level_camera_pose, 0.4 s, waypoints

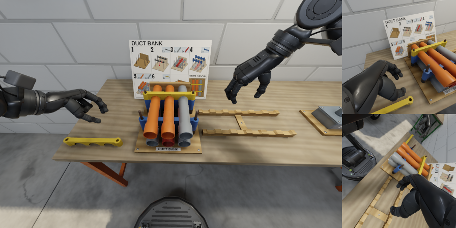R 248 250 294, 27 96 1, -96 27 1, 56, tips 15 11 125, 24 82 125, 6 82 125, -10 40 66, -22 39 60. L -243 294 255, 48 88 -1, -3 1 -100, 30, tips 15 -24 124, 24 -69 126, 6 -69 126, -10 -40 66, -21 -39 60. Base. Head 1 39. Camera 452, 0 75 66, 100 0 0
R562563324527596501404527501056t500500500i500500500m500500500r500500500l500500500 L439573314548588499497501400030t500500500i500500500m500500500r500500500l500500500 B500500500 E500500

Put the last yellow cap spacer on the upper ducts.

R562563324527596500404527501057t500499500 L427590307548587499498500400030i499499500m500499500 E499499
